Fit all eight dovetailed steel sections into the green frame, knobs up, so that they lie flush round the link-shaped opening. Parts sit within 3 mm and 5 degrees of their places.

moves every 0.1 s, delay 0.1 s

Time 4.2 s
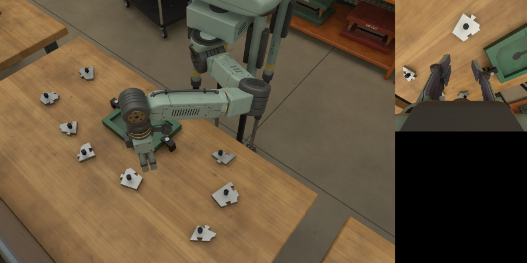C554 R460709377501600501476499597046e542674411

R461518495499516501500e469510489
R473515496499512501500
R483512498499507501500
R493511499
R498511499
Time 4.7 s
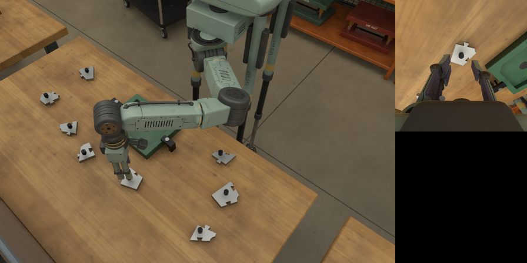C554 R444718376500600500498500600046e527679405

R500510499500500500500
R500508500
R500505500
R501503500
hold
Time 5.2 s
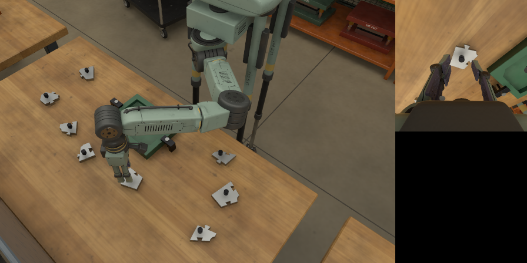C554 R444722375500600500498500600046e527681405

hold
hold
R501509501
R501517501
R501521501e504508499
R500519500500500500460e503507499
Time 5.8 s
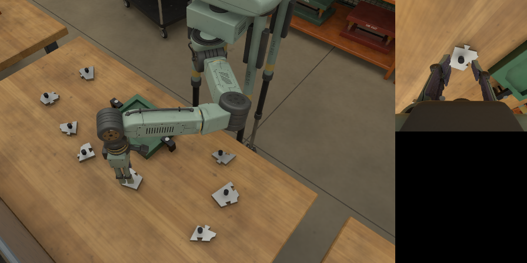C554 R444726376500600500498500600046e528684404

R500515500500500500460e502506499
R499510500500500500460
R499505500500500500462
R500501501
hold
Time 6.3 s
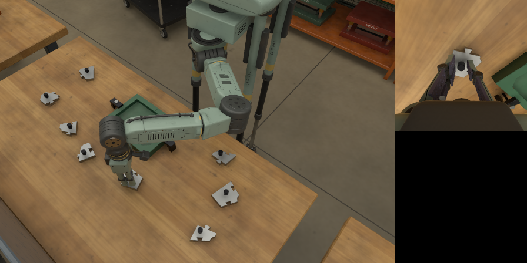C554 R444733376500600500498500600022e529686404

hold
hold
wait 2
R501499500
hold
hold
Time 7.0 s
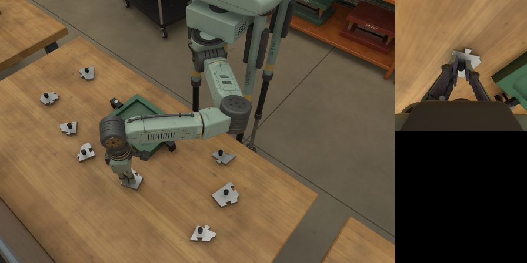C554 R444733376500600500498500600014e529686404

hold
R500487500
R500475501500501500500
R498466505500504501500
R497465511500509500500e495483503
R495472522500518500500e498483504
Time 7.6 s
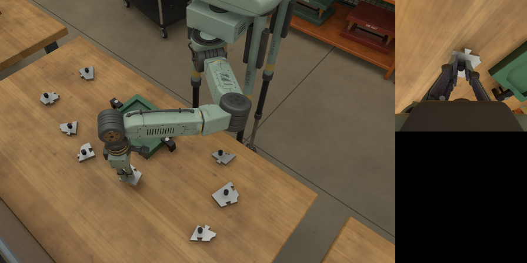C554 R444725377500600500501500600014e528683404

R492481532500528500500e500479506
R490490542500537500500e499486504
R489496548500541500500e496497500
R488500552501544500500e492505497
R488500551501543499500e488506496
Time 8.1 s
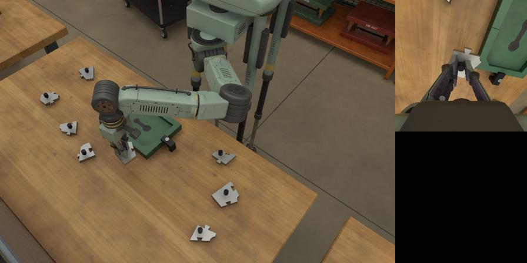C554 R440716395500600499553501585014e527676406

R487499551500544500500e487494500
R487498550500544500500e486490501
R488498550501543500500e480497499
R488499550501542500500e476506496
R489500545501539500500e473506497
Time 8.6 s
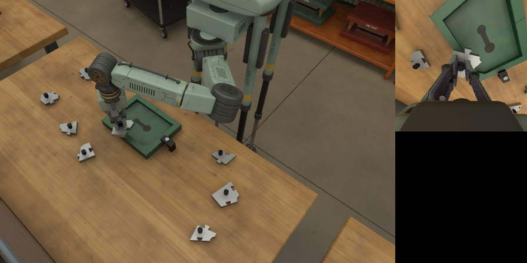C554 R433716422500600500598500519014e519675405

R491499537500532500500e476505498
R494501527500523500500e482504499
R496504516500514500500e489504499
R498510508501507500500e495507498
R499514502e499508498
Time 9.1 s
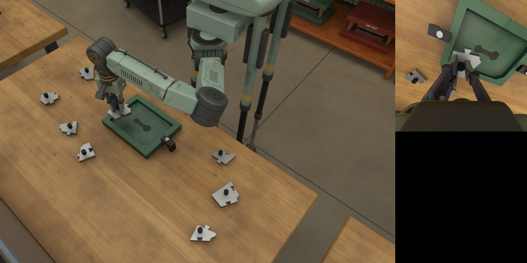C554 R429718440500600500594500467014e509678404

R500513500
R501509500
R501505500
R500502499
R500500500
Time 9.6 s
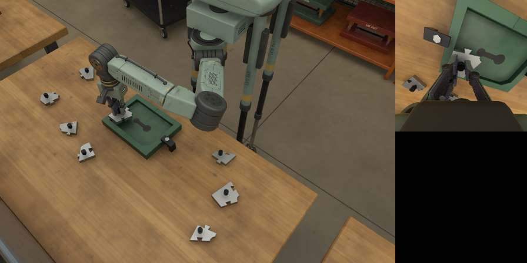C554 R429724441500600500594500465014e509682403

R500500500
hold
hold
hold
R501499500499500500500
hold
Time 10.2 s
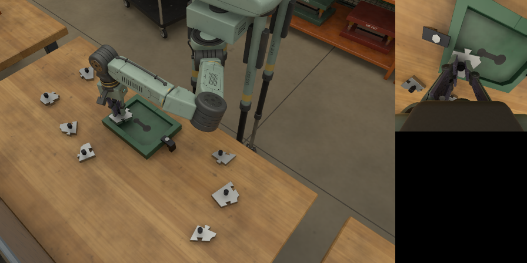C554 R429725441500600500594500465014e509682403

R501500500
R501501501
R500502501
R500502500
R500502500
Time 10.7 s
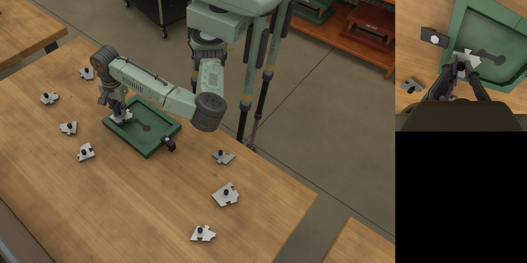C554 R429726441500600500594500465014e509682403

R500502500
R500503500
R500504500
R500504500
R500503500
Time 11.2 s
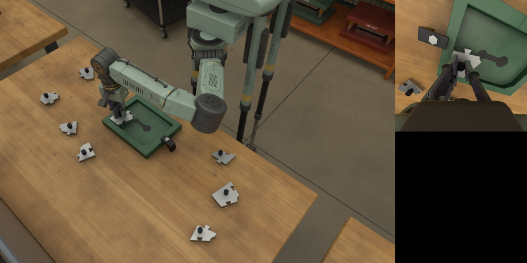C554 R429728441500600500594500465014e509684403

R500502500
hold
hold
R500500500499500500511
R500499500
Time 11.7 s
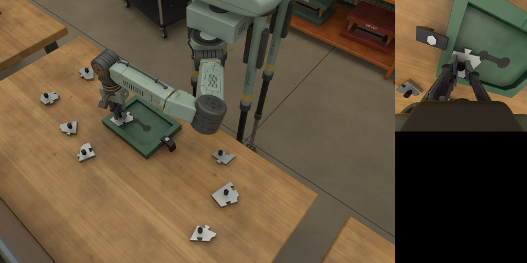C554 R429730441500600500594500465014e509685403

R500499501500500500500
R501497501
R501489500e501491502
R500480499
R497475496500499500500
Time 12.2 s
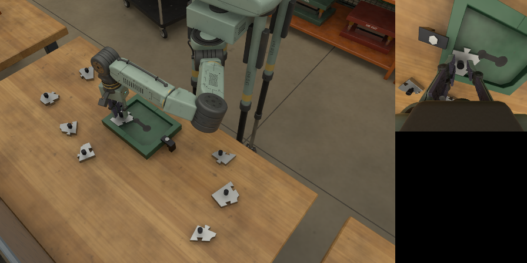C554 R429726441500600499594500465025e509683403

R492476490500497500521
R485482479500493500500
R479490469500490500500e491494502
R474496461500488500500e487493503
R469498455500486500500e482496503
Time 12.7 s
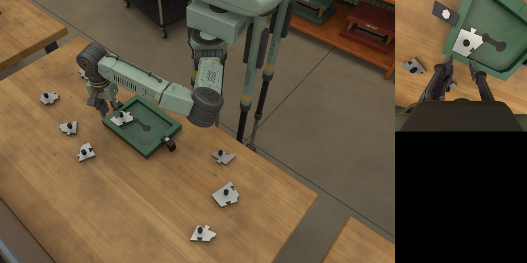C554 R422717430500600500597500476040e506678404

R467500452500485500500e477499503
R468501453500486500500e475501503
R471500458499487501500e476500504
R476501465499489501500e479498505
R482503475499492501500e484499504
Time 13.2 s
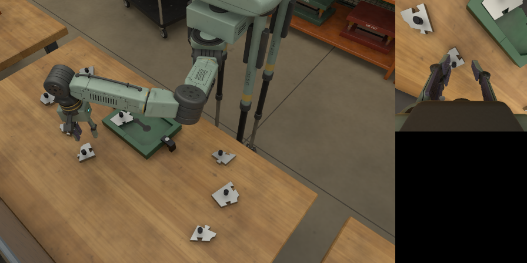C554 R405717406501600501600499502046e494677406

R488505484499495501500e489504501
R494508492e496505499
R499511498
R500511500499500500500
R500508500
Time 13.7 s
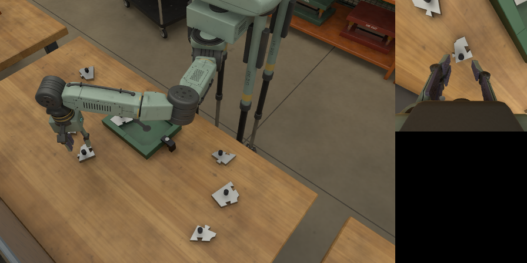C554 R401721401500600500600500508046e489679407

R500505500
R500503500
R500502500
hold
hold
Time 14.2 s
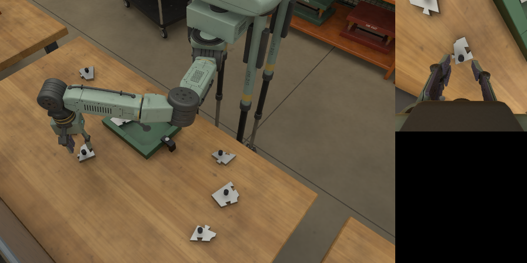C554 R401723400500600500600500508046e489680406

hold
R500507501
R501516501
R501520500
R500519500500500500460
R500513500500500500460e501504499
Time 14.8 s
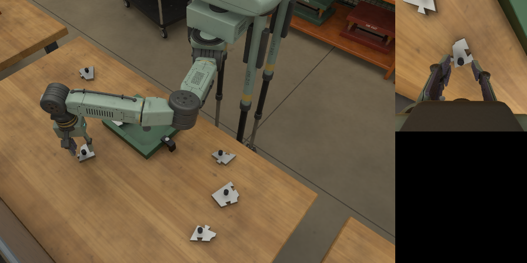C554 R401728401500600500600500508046e490684405

R500509500500500500460e501500500
R500504500500500500460e501500500
hold
hold
hold
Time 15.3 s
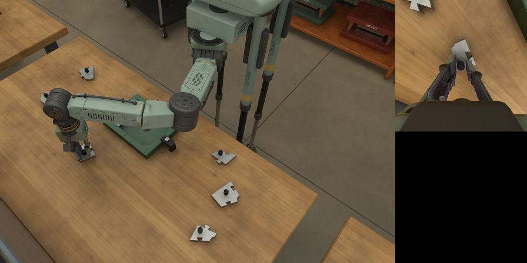C554 R401733401500600500600500508016e490685405

hold
R500489500
R501477501
R504467504500504500500
R508464507500509500500
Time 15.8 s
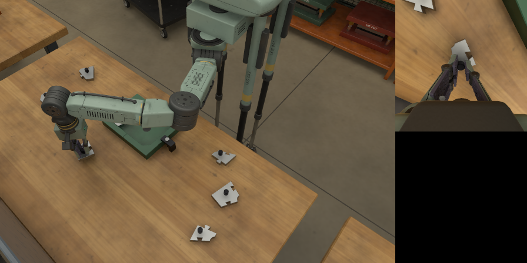C554 R402728401500600500600500508015e490683405

R517472514500517500500e514487500
R526482521500525500500e524492497
R533491527500533500500e531493497
R538497532501539500500e536492498
R540499535501541499500e536497498
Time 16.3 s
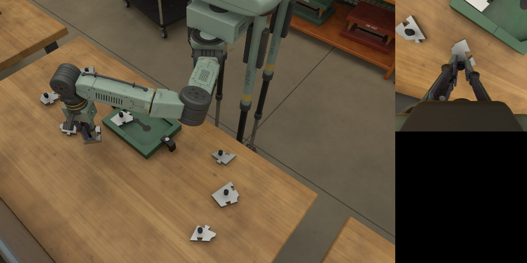C554 R412716410500600499596500471014e500677405

R540498534501540499500e532502498
R535499529501536499500e530494502
R529500524501530499500e524494503
R521502518501521499500e515503500
R513505511501514499500e509507498
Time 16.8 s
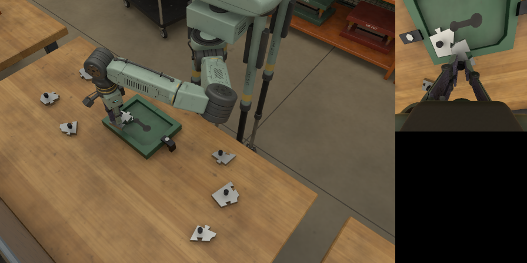C554 R431716426500600499555500417014e517675405

R506511505e504507498
R502515502500502500500e503508498
R500513501e501508498
R500509500e501504499
R500506500
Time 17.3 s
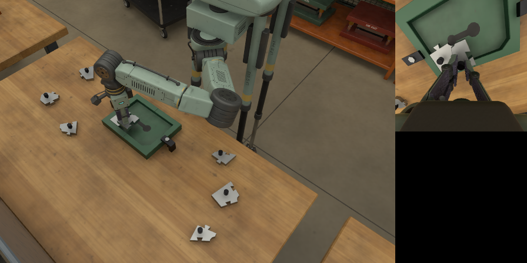C554 R435722429500600500544500410014e520679404

R500503500
R500501500
hold
hold
hold
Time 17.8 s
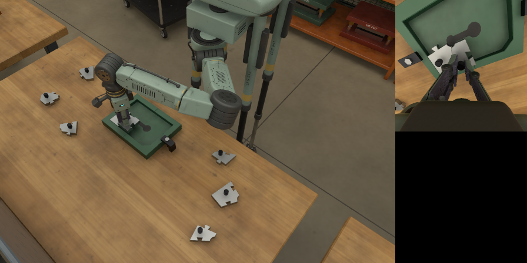C554 R435724429500600500544500410014e520680404

R500500500
R499501500
R499501499
R500501499
R501502500
R500502501
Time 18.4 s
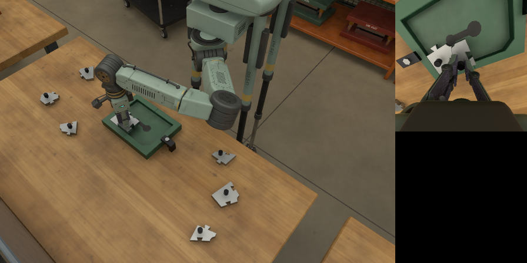C554 R435725429500600500544500410014e520681404

R500502500
R500503499
R500504499
R500504500
R500504500
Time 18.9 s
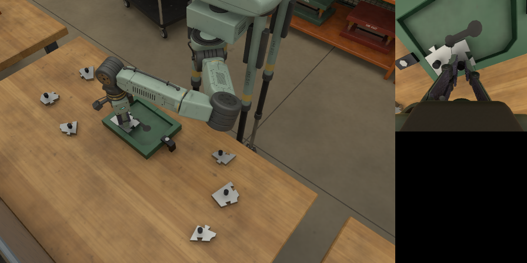C554 R435727429500600500544500410014e520682404

R500504500
R500503500
hold
hold
R500501500500500500510
R500500500
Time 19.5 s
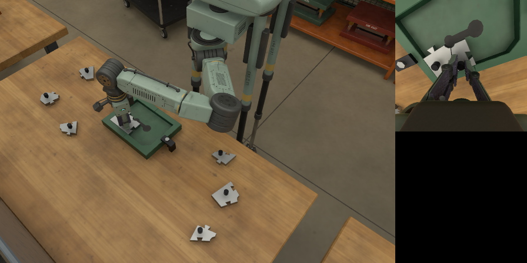C554 R435729429500600500544500410014e520683403

R500499500
R500497500
R500490500
R500481499e500488503
R503476496500498500500e503485504
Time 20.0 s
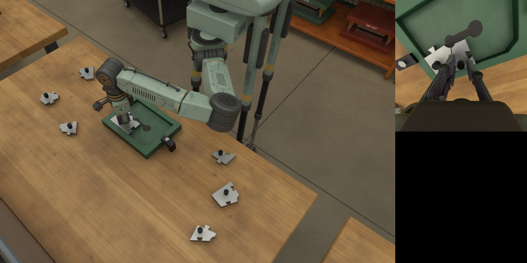C554 R435727429500600500544500410025e520683403

R508476490500495500521e508488504
R515482478500491500500e518494504
R523490466500487500500e528499505
R529496458500483500500e537490511
R534499451500480500500e541486515
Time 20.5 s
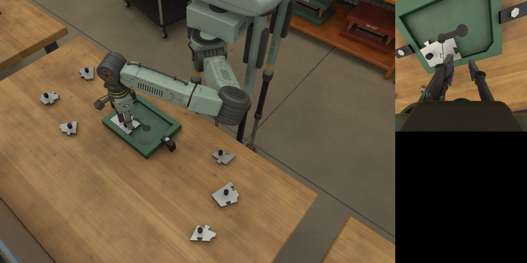C554 R441717420500600500555500416037e527678406

R536500449500479500500e536492514
R535500449500479499500e530499511
R535500450500480499500e524502509
R536500449499479500500e521503508
R535500449499479500500e517502507
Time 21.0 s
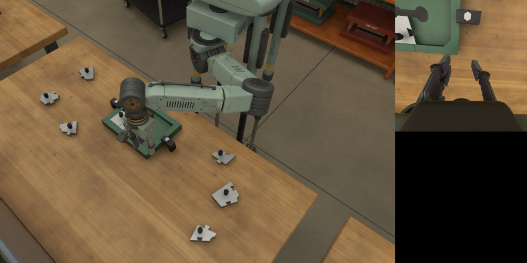C554 R460717393500600501582500443046e546675412

R536500448499479500500e511501505
R535500449499480499500e508501504
R535500449499479499500e503500502
R535500449499479500500e499500499
R534500449499480500500e495500497
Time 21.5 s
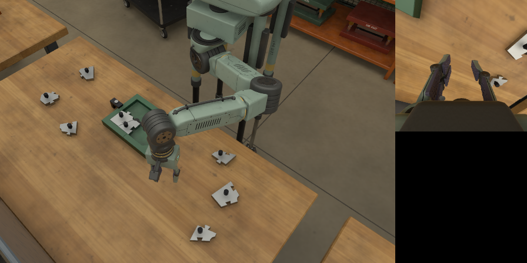C554 R479717365500600500598500479046e552676415

R535500448499479500500e491500495
R533500451499480500500e486501492
R529500456499482499500e483502492
R524501463499485499500e481501491
R517503473499490499500
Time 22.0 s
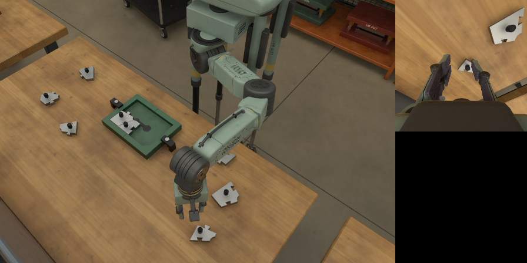C554 R498717339500600501599500517046e546677412

R510505483499494500500
R503508492499497500500
R500511497
R498510500
R499508500
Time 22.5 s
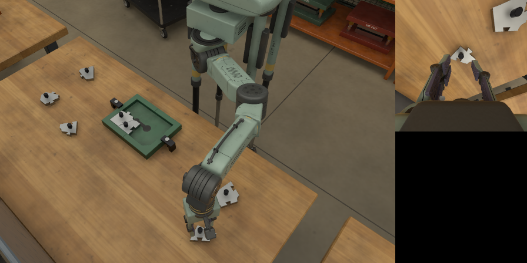C554 R503720330500600501596500528046e542679409

R500505500
R500504500
hold
hold
hold
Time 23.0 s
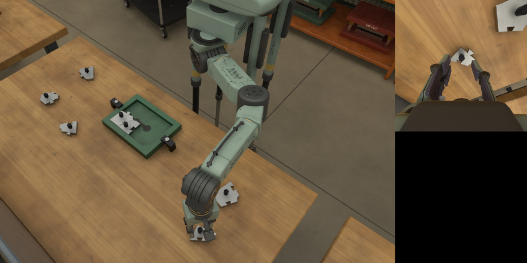C554 R503723330500600500596500528046e543681409

R500508502
R500516503
R500520502e508507502
R500518501500500500460
R500514501500500500460
